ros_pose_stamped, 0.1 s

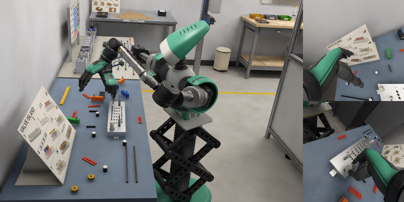R 372 -239 90, -1 1 -100, 0 100 1, 8, tips 15 30 124, 16 61 125, 6 45 63, -10 43 56, -22 41 51. L 569 54 302, 0 0 -100, -100 0 0, 96, tips 15 12 123, 21 -106 124, 4 -106 125, -13 -107 122, -28 -104 102. Base. Camera 925 1389 897, -40 -80 -44, -91 42 7
right_pose: {position: {x: 0.3715, y: -0.2386, z: 0.0899}, orientation: {x: -0.001, y: -1.000, z: -0.003, w: 0.004}}
right_gripper: {position: 0.0080}
right_thumb: {thumb_x: 0.0153, thumb_y: 0.0298, thumb_z: 0.1241}
right_index: {index_x: 0.0158, index_y: 0.0606, index_z: 0.1255}
right_middle: {middle_x: 0.0063, middle_y: 0.0450, middle_z: 0.0630}
right_ring: {ring_x: -0.0102, ring_y: 0.0434, ring_z: 0.0559}
right_little: {little_x: -0.0217, little_y: 0.0412, little_z: 0.0510}
left_pose: {position: {x: 0.5688, y: 0.0542, z: 0.3022}, orientation: {x: 0.707, y: -0.707, z: 0.000, w: 0.000}}
left_gripper: {position: 0.0960}
left_thumb: {thumb_x: 0.0151, thumb_y: 0.0120, thumb_z: 0.1231}
left_index: {index_x: 0.0211, index_y: -0.1057, index_z: 0.1242}
left_middle: {middle_x: 0.0040, middle_y: -0.1062, middle_z: 0.1253}
left_ring: {ring_x: -0.0125, ring_y: -0.1069, ring_z: 0.1215}
left_little: {little_x: -0.0281, little_y: -0.1044, little_z: 0.1022}
base: {forward: 0.0000, left: 0.0000, turn_left: 0.000}

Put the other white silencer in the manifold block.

right_pose: {position: {x: 0.3704, y: -0.2412, z: 0.0875}, orientation: {x: 0.003, y: -1.000, z: -0.003, w: 0.004}}
right_gripper: {position: 0.0000}
right_thumb: {thumb_x: 0.0172, thumb_y: 0.0460, thumb_z: 0.1192}
right_index: {index_x: 0.0184, index_y: 0.0442, index_z: 0.1195}
right_middle: {middle_x: 0.0063, middle_y: 0.0450, middle_z: 0.0628}
right_ring: {ring_x: -0.0104, ring_y: 0.0429, ring_z: 0.0560}
right_little: {little_x: -0.0213, little_y: 0.0412, little_z: 0.0510}
left_pose: {position: {x: 0.5689, y: 0.0543, z: 0.3021}, orientation: {x: 0.707, y: -0.707, z: 0.001, w: 0.000}}
